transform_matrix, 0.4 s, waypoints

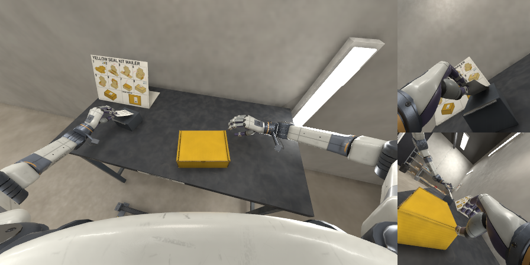R 525 -175 141, 19 69 -70, 17 68 72, 41, tips 15 19 125, 21 75 126, 4 75 125, -12 76 122, -27 78 109. L 650 477 139, 76 -31 -57, -53 23 -82, 0, tips 15 -40 124, 20 -50 126, 4 -53 125, -13 -48 121, -27 -49 109. Base. Head 0 54. Camera 124 0 677, 59 0 -81, 0 -100 0
right matrix: -0.968 0.166 0.191 0.525 0.252 0.676 0.692 -0.175 -0.014 0.718 -0.696 0.141; gripper: 0.041; thumb: 0.015 0.019 0.125; index: 0.021 0.075 0.126; middle: 0.004 0.075 0.125; ring: -0.012 0.076 0.122; little: -0.027 0.078 0.109
left matrix: -0.387 -0.526 0.757 0.650 -0.922 0.227 -0.314 0.477 -0.007 -0.820 -0.573 0.139; gripper: 0.000; thumb: 0.015 -0.040 0.124; index: 0.020 -0.050 0.126; middle: 0.004 -0.053 0.125; ring: -0.013 -0.048 0.121; little: -0.027 -0.049 0.109
base: 0.000 0.000 0.000
head: 0.001 0.938

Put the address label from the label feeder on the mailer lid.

right matrix: -0.968 0.165 0.191 0.525 0.252 0.676 0.692 -0.175 -0.015 0.718 -0.696 0.142; middle: 0.004 0.076 0.125; ring: -0.012 0.076 0.121
left matrix: -0.388 -0.525 0.758 0.652 -0.922 0.227 -0.314 0.477 -0.007 -0.820 -0.572 0.180; thumb: 0.016 -0.053 0.119; index: 0.020 -0.041 0.122; middle: 0.005 -0.049 0.124
head: 0.003 0.937
